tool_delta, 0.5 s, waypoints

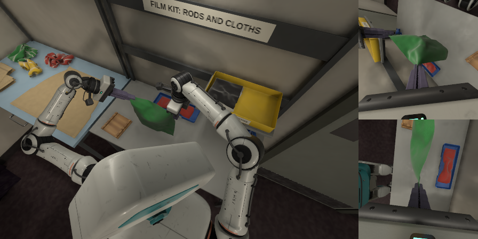R -21 680 405, -10 99 5, 44 0 90, 2. L -246 659 501, 70 69 17, -67 72 -16, 2. Base. Camera 973, -1 87 49, 100 1 0

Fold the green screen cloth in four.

R499500505501500500498 L498508512500501501498 B500500500
